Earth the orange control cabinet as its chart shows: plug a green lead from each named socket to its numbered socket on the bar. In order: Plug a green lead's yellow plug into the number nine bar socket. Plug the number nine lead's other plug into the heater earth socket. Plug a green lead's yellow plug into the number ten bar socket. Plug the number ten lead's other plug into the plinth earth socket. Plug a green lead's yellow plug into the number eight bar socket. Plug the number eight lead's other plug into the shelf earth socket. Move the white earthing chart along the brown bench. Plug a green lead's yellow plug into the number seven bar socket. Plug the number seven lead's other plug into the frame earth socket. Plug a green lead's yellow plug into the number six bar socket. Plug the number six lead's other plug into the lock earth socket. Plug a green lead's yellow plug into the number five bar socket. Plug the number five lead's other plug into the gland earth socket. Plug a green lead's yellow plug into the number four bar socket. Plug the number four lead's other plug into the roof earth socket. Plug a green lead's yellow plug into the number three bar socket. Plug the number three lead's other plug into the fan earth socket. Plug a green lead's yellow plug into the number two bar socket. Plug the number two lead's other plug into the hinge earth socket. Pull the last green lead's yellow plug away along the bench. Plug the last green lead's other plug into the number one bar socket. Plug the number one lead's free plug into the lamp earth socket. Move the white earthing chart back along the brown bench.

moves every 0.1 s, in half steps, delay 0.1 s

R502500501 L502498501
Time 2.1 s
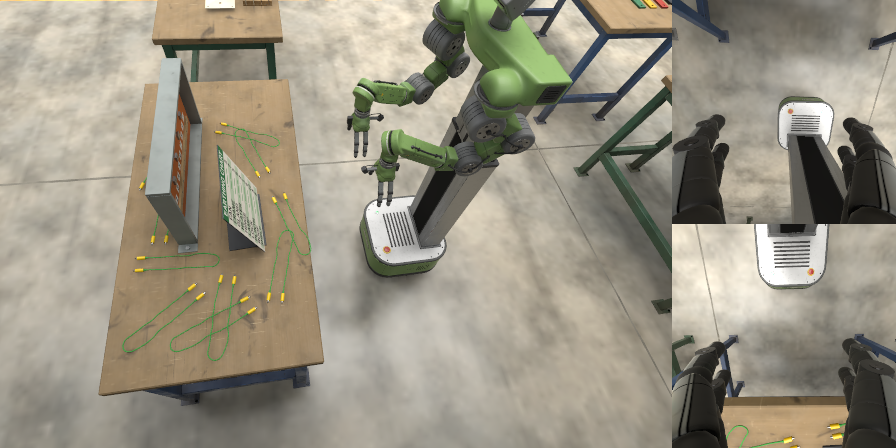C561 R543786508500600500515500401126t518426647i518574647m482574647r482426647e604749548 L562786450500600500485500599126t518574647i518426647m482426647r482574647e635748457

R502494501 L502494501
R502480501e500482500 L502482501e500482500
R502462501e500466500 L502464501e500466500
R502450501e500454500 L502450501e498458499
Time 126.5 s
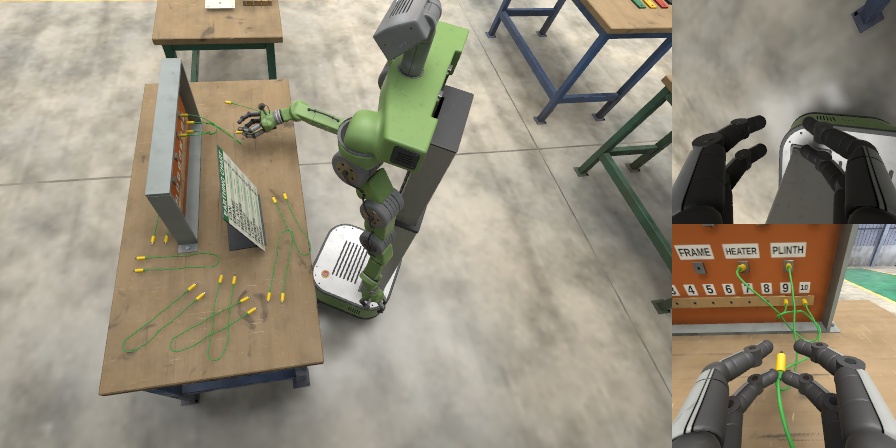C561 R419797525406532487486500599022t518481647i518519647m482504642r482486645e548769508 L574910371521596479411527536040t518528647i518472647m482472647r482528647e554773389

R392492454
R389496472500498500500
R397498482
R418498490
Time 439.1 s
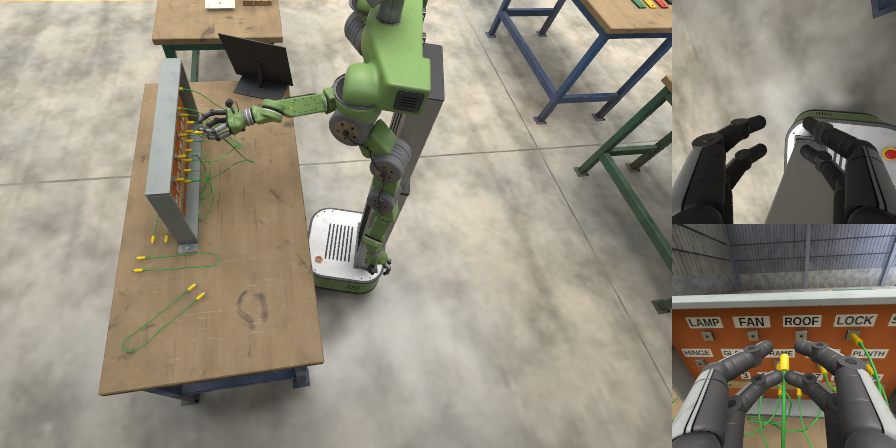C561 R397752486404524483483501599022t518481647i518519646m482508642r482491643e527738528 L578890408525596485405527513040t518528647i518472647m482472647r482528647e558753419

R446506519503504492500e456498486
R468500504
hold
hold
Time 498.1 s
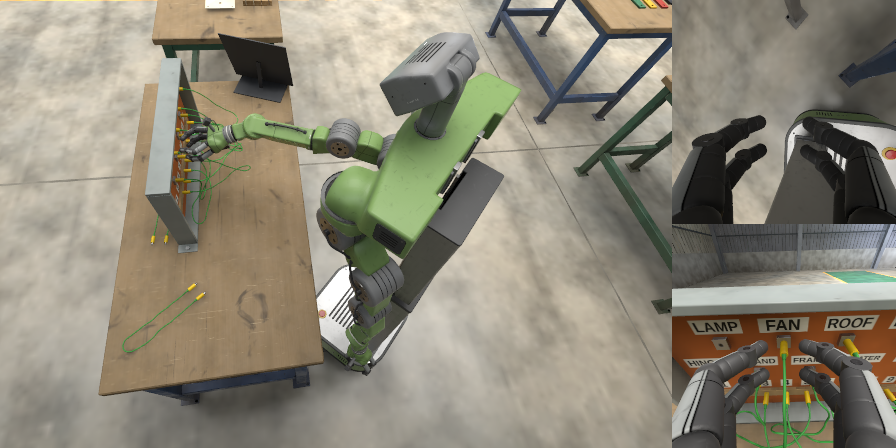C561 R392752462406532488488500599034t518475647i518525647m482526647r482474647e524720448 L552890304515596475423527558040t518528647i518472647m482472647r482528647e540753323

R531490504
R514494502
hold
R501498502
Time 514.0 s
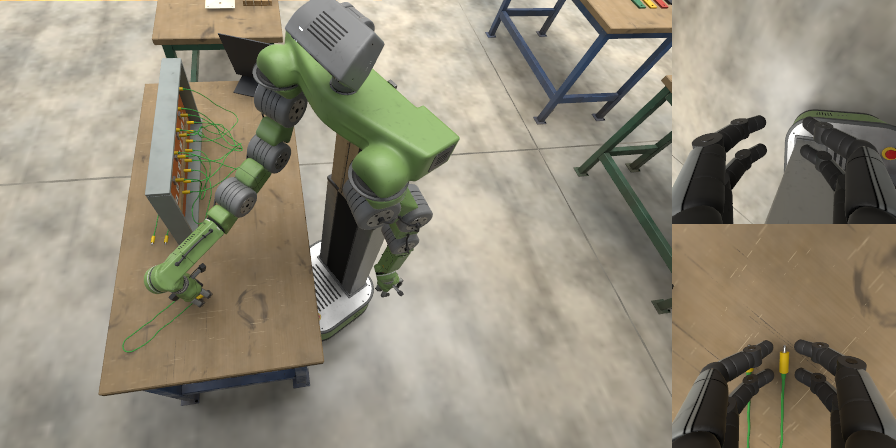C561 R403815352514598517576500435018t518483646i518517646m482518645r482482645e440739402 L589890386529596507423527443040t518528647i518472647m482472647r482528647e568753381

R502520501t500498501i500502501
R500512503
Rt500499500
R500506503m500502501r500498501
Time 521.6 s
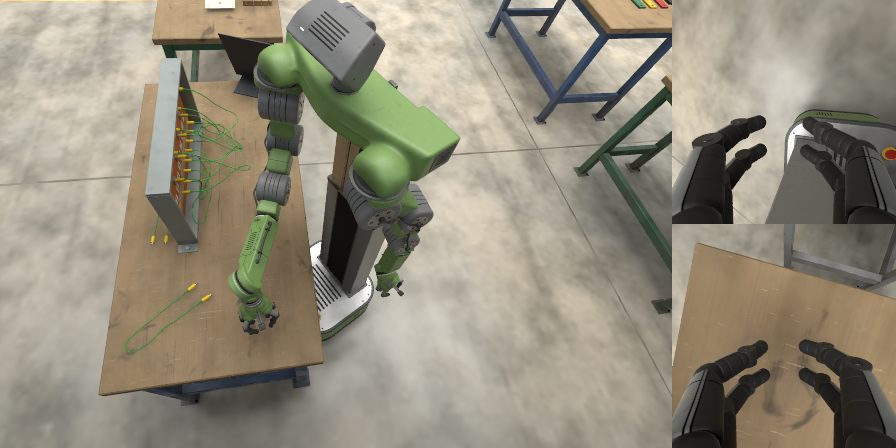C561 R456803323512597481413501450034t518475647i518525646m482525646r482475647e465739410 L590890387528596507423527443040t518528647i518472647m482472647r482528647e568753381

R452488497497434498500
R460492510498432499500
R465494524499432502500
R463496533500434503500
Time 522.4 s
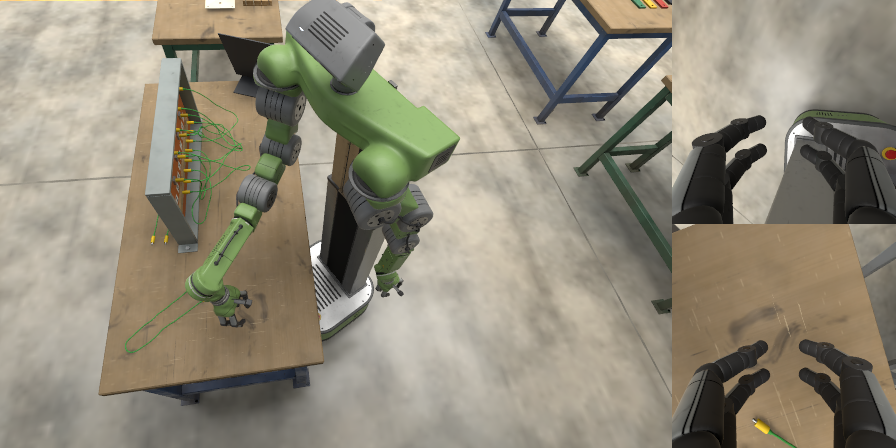C561 R438802334523597498495500400034t518475647i518525646m482525646r482475647e455737406 L589890386529596507423527443040t518528647i518472647m482472647r482528647e568753381

R426508557502432501500
R417508555500434503500
R413510550500438503500
R415508544500442503500
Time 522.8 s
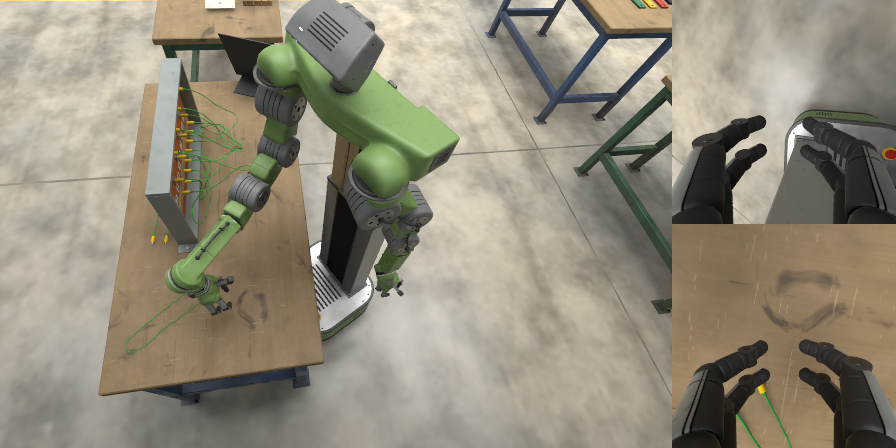C561 R421804346520598509542500409034t518475647i518525646m482525646r482475647e448737406 L589890387529596507423527443040t518528647i518472647m482472647r482528647e568753381

R429506532500454503500
R447504521500468503500
R472502511499484502500
hold
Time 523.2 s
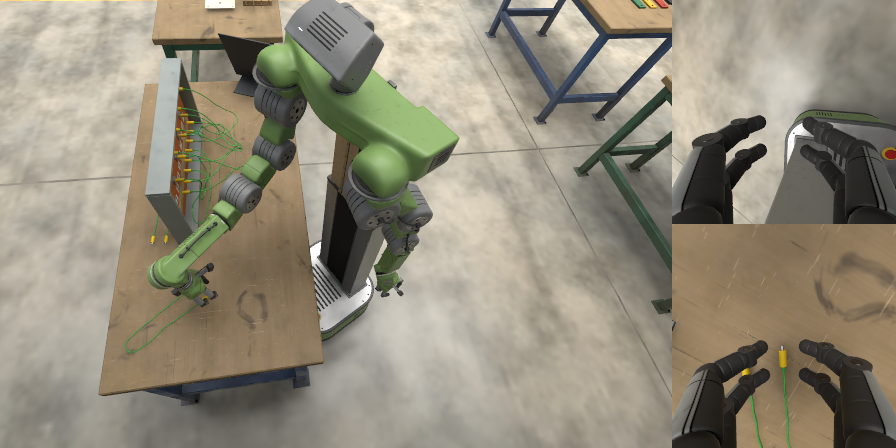C561 R409805351516598513563500422034t518475647i518525646m482525646r482475647e443738405 L589890386529596507423527443040t518528647i518472647m482472647r482528647e568753381

Re501512498
hold
hold
R502512501t500503500i500497500m500498500r500503500
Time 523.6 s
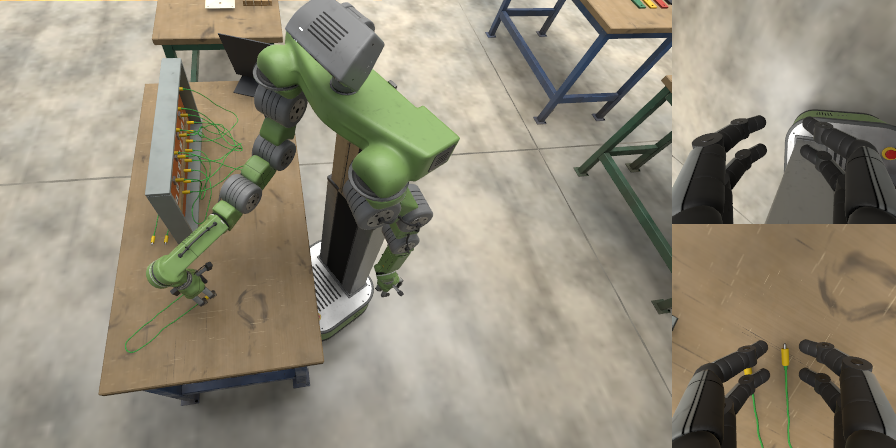C561 R409805351516598513563500422034t518475647i518525646m482525646r482475647e443738406 L589890387529596507423527443040t518528647i518472647m482472647r482528647e568753381

R502528501t500505500i500495500m500496500r500505500
R502538501500498500500t500505500m500496500r500505500
R502540501i500496500m500496500r500504500
R502538501t500504499i500495499m500496499r500505499
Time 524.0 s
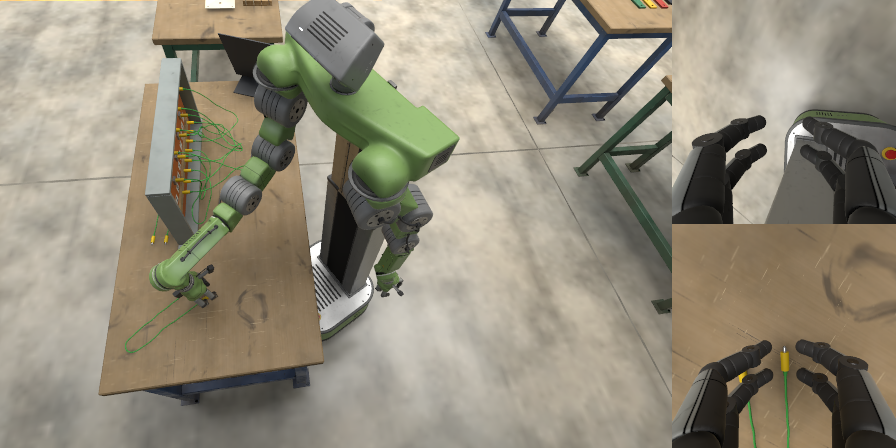C561 R409812351516598514564500423024t518480647i518520646m482521646r482480647e443741405 L589890387529596507423527443040t518528647i518472647m482472647r482528647e568753381

R500534503t500501500i500499500m500499500r500501500
R500522503m500499500
R500514503
hold
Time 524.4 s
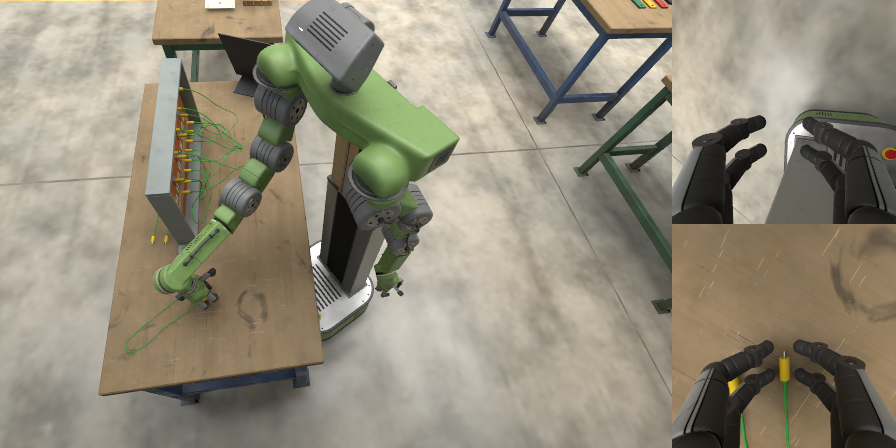C561 R409818351516598514564500423021t518481647i518519646m482519646r482481647e443742405 L589890386529596507423527443040t518528647i518472647m482472647r482528647e568753381

R502502501
hold
hold
Rm500497501
Rm500493498r500501500
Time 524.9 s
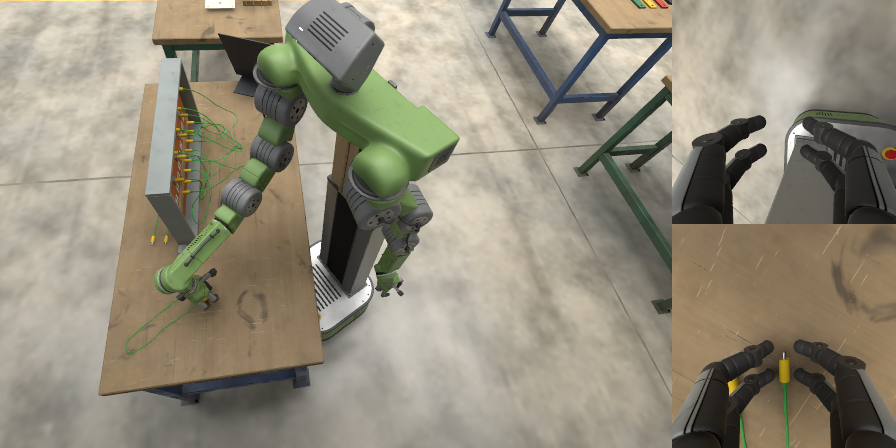C561 R409818351516598513564500423021t518481647i518519646m482519646r482481646e443742405 L589890387529596507423527443040t518528647i518472647m482472647r482528647e568753381

Rr500507498
Rm500495498
hold
Rr500503499
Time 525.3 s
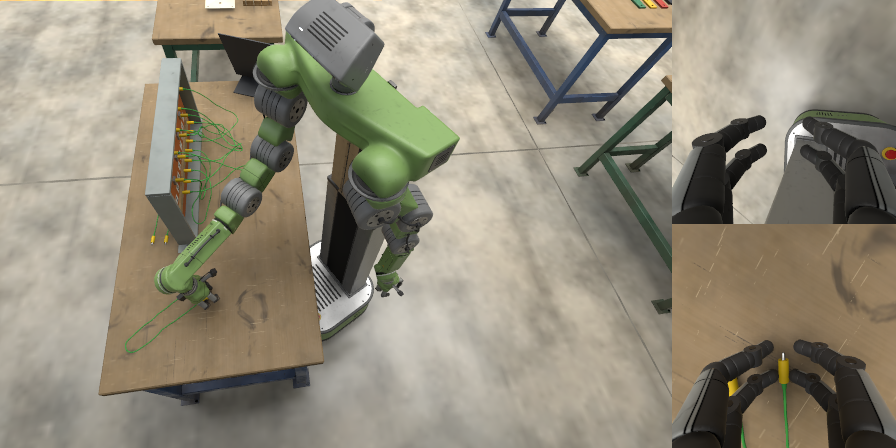C561 R409818351516598513564500423021t518481647i518519646m482513644r482486645e443742405 L589890387529596507423527443040t518528647i518472647m482472647r482528647e568753381

R499498502m500497499r500503499
Rm500496499r500504498
Rr500504498
Rm500495498r500505498
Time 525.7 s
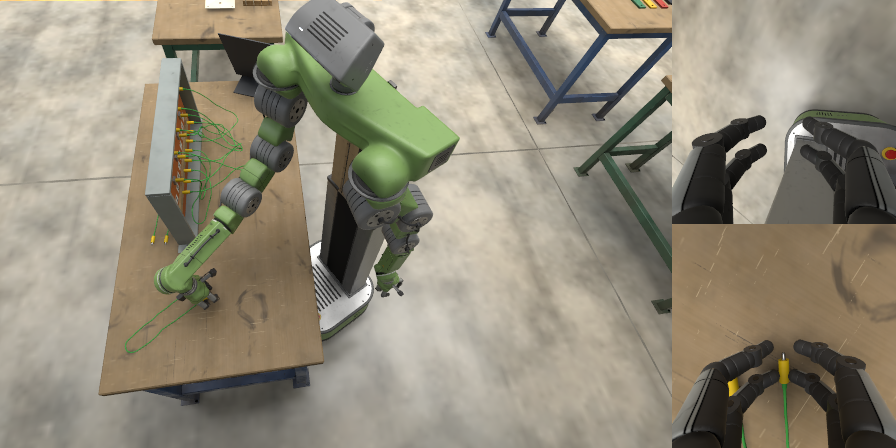C561 R409818351516598513564500423021t518481647i518519646m482512644r482487644e443742405 L589890387529596507423527443040t518528647i518472647m482472647r482528647e568753381

hold
hold
R528490506
R560482510
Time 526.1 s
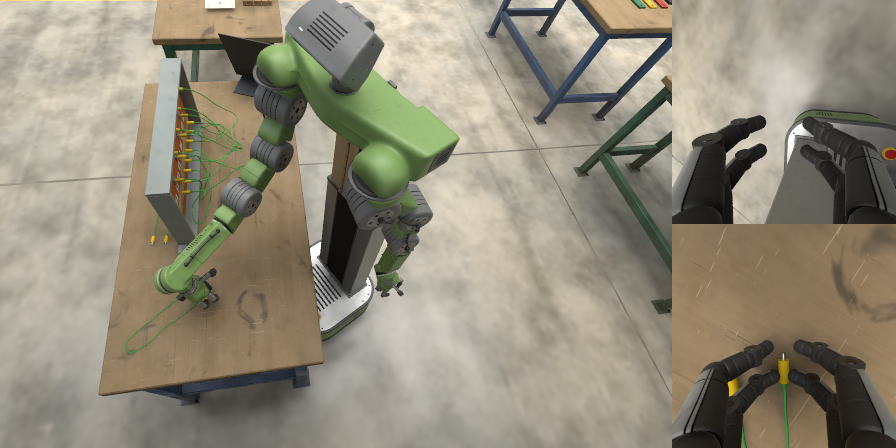C561 R411817351516598513564500423021t518481647i518519646m482512644r482487644e445743406 L589890386529596507423527443040t518528647i518472647m482472647r482528647e568753381

R593480516e558528540
R616482518
R627486519
R627490519
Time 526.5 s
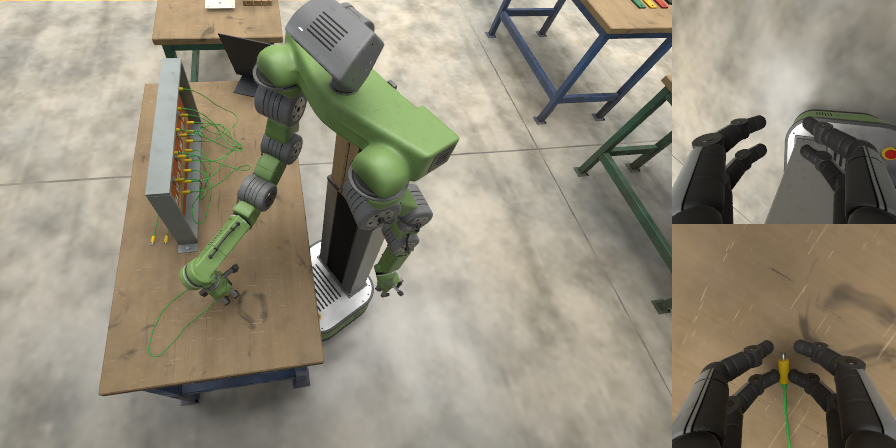C561 R434814355515598513564500423021t518481647i518519646m482512644r482487644e458748416 L589890387529596507423527443040t518528647i518472647m482472647r482528647e568753381

R626496518
R626500518
R629500518
R627500517501504498500
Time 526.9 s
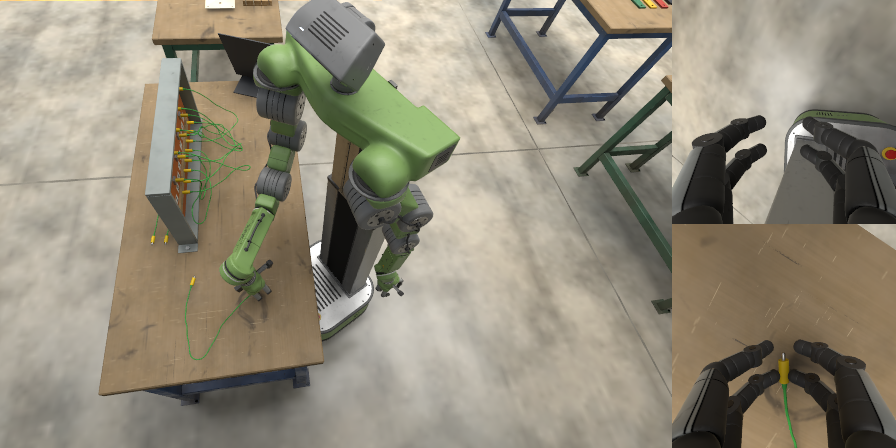C561 R460813358515598513564501423021t518481647i518519646m482512644r482487644e468749425 L589890387529596507423527443040t518528647i518472647m482472647r482528647e568753381

R610500509501520498500
R592500500500540497500
R569500491500556497500
R552500484500562497500
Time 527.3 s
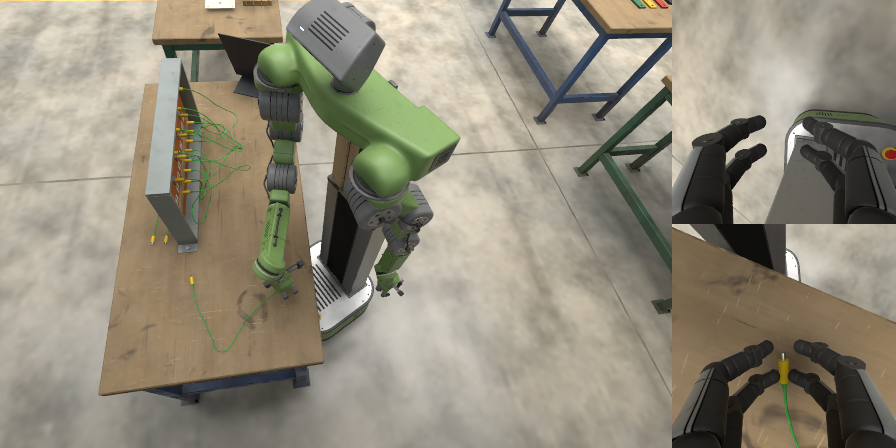C561 R480813358517598509542501409021t518481647i518519646m482512644r482487644e473748429 L590890387528596507423527443040t518528647i518472647m482472647r482528647e568753381

R537500477500564497500
R529500474500564497500
R520500470498564499500
R514498468498562499500
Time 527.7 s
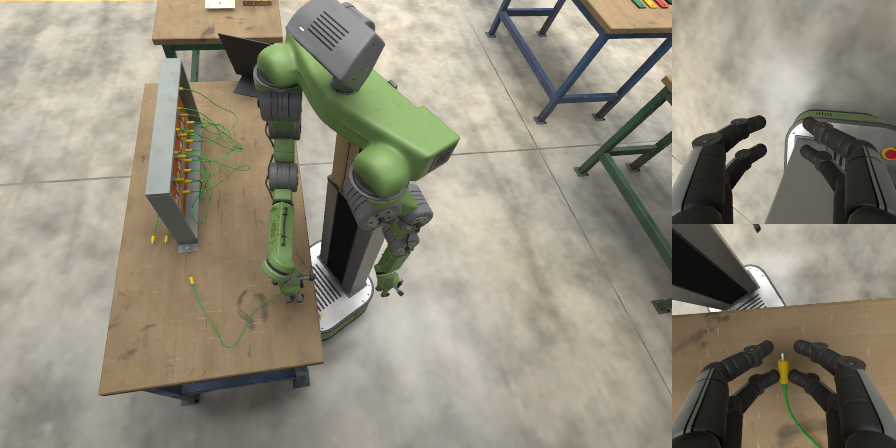C561 R487813352520598500496501400021t518481647i518519646m482512644r482487644e474747429 L589890387529596507423527443040t518528647i518472647m482472647r482528647e568753381

R505498466498562499500
R496500465497564500500
R488498462497564500500
R480498460498562499500
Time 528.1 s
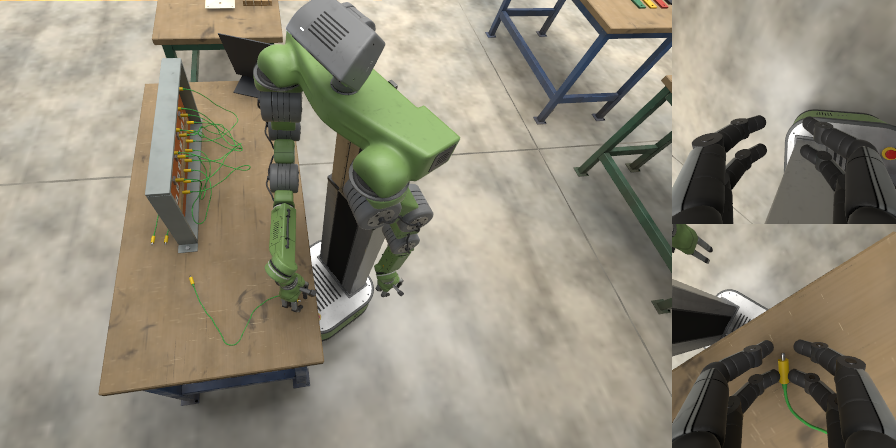C561 R487813344518598490452500413021t518481647i518519646m482512644r482487644e474747427 L589890387529596507423527443040t518528647i518472647m482472647r482528647e568753381

R471500459500562500500
R464502458499564502500
R458504459499564502500
R455506460497562500500
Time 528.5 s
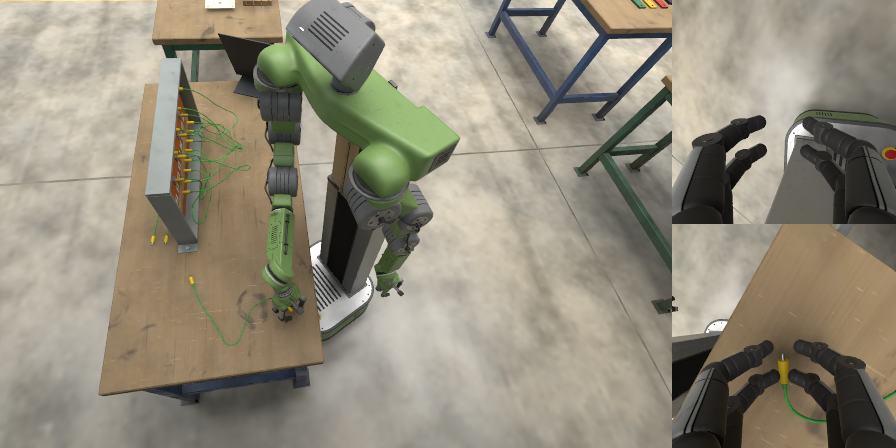C561 R480814335511598484417500444021t518481647i518519646m482512644r482487644e474745422 L589890387529596507423527443040t518528647i518472647m482472647r482528647e568753381

R451506459497558500500
R451508459499552502500
R458514462499534502500
R470520470
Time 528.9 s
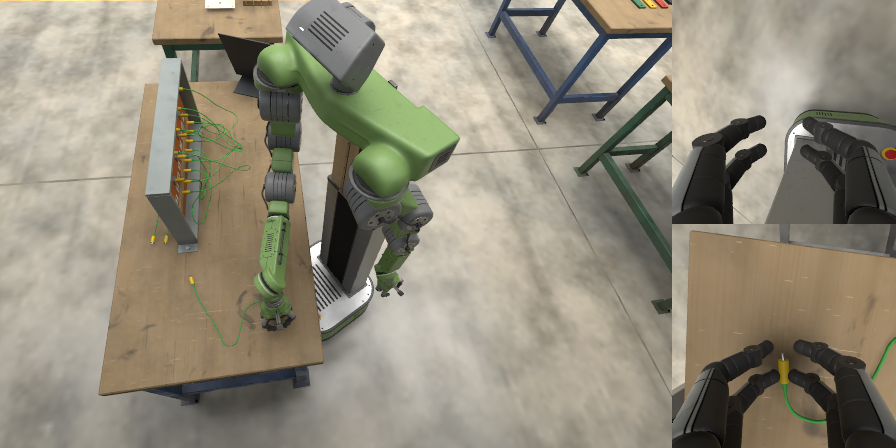C561 R470816326504598480403500477021t518481647i518519646m482512644r482487644e472744414 L589890387529596507423527443040t518528647i518472647m482472647r482528647e568753381

R483514483
R494504495498500499500
hold
hold
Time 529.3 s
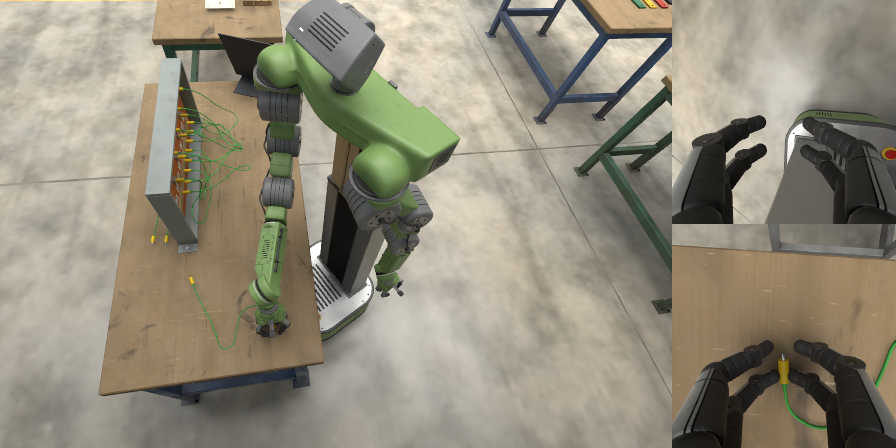C561 R468818323505598480402500478021t518481647i518519646m482512644r482487644e471744412 L589890386529596507423527443040t518528647i518472647m482472647r482528647e568753381

R500500503499500502500
hold
Rm500498499r500502499
Rm500499500r500501500e498514499
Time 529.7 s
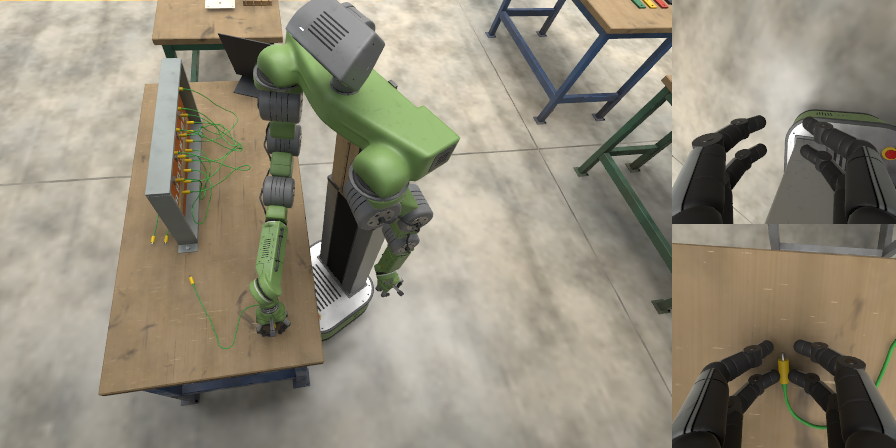C561 R468818324504598480402499478021t518481647i518519646m482512644r482487644e471744412 L589890387529596507423527443040t518528647i518472647m482472647r482528647e568753381

Rt500499500i500501500m500501500r500499500
Rt500498500i500502500m500502500r500498500
Rt500497500i500503500m500503500r500498500
Rt500496500i500504500m500503500r500497500
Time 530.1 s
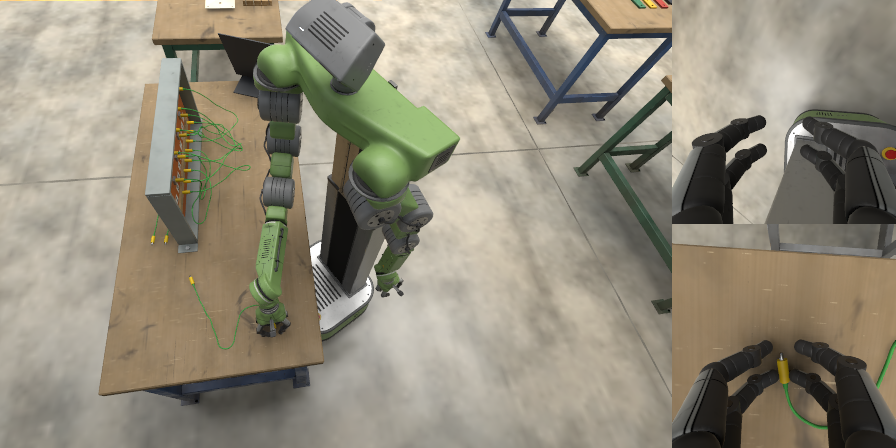C561 R468818323504598480402499478025t518479647i518520646m482514644r482485645e471745412 L589890387529596507423527443040t518528647i518472647m482472647r482528647e568753381

Rt500495500i500505500m500508501r500493501
Rt500497500i500503500m500508502r500492502
Ri500502500m500507502r500493502
Rm500505501
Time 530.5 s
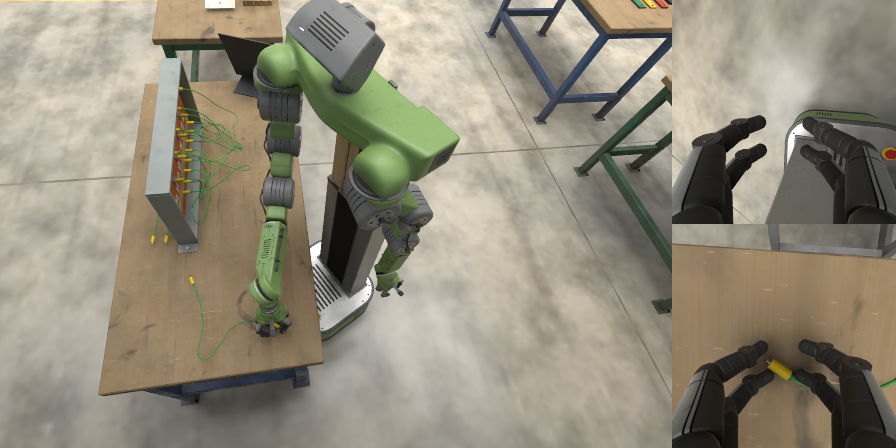C561 R468818323504598480402499478033t518475647i518525646m482522646r482478646e471745412 L589890387529596507423527443040t518528647i518472647m482472647r482528647e568753381

R499492504494500498500r500496501
R498478506484500495500r500496501
R497472510470500493500
R495478516456500490500r500499500
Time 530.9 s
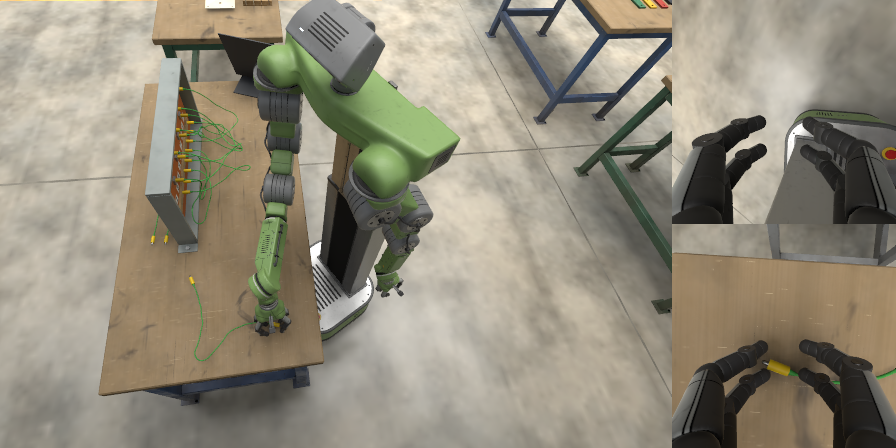C561 R468814324507595469402500478034t518475647i518525647m482525646r482475647e471747420 L589890386529596507423527443040t518528647i518472647m482472647r482528647e568753381

R495486521448500489500
R496490519447500488500
R497494518450498488500
R495496516450498488500
